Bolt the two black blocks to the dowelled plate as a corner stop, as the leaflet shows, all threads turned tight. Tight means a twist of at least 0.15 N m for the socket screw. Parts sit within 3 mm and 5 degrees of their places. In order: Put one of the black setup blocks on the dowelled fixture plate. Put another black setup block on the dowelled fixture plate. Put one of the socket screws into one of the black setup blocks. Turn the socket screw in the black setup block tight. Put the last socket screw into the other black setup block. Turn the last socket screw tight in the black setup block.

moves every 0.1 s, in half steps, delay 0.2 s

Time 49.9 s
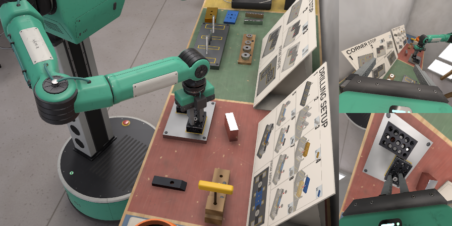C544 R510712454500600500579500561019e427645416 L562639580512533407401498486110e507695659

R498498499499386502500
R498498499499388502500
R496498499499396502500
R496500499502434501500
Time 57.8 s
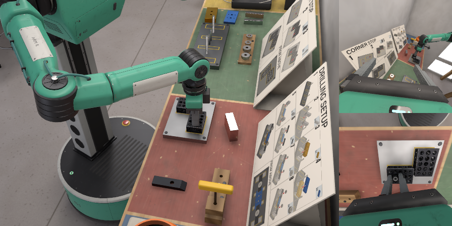C544 R510712454500600500489500599019e428642416 L562639580512533407401498486110e507696659

R498498499
R498498499500500500481
hold
hold
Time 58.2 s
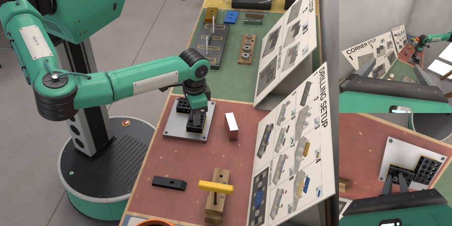C544 R510712454500600500478500598019e428642416 L562639580512533407401498486110e507696659

hold
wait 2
R498498499501546498500
R498498499501592498500
R498498499501612498500
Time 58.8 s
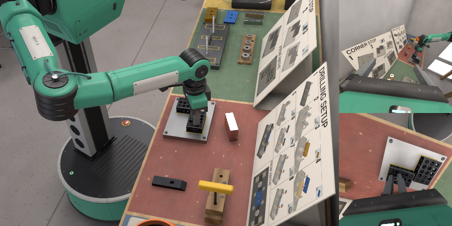C544 R510712454500600500482500598012e428643416 L562639580512533407401498486110e507696659

R497498500500614497500
R497498500500614497500
R497498500502614497500
R497498500502614497500
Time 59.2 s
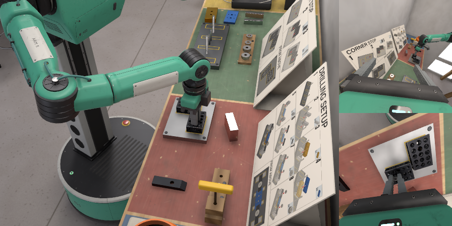C544 R510712454500600500559500581012e427645416 L562639580512534407401498486110e507696659

R497498500501612498500e499510502
R497498500501612498500
R500498500502614497500
R500498500501614496500
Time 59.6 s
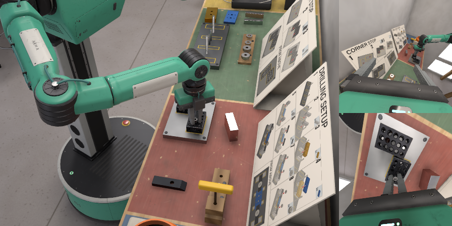C544 R510712454499600500599501511012e427648417 L562639580512534407401498486110e507695659

R500498500500612497500
R500498500500612497500e500510503
R500498500501614496500
R500498500501614496500
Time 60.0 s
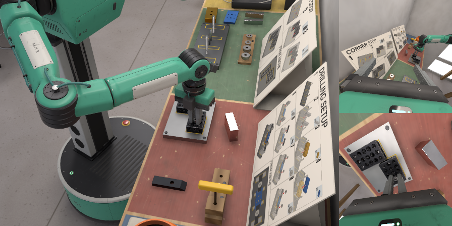C544 R510712454499600499575500434012e427650417 L562639580512533407401498486110e507695659

R500498500501614496500
R501498498501614498500
R501498498501612498500e502510504
R501498498500612497500
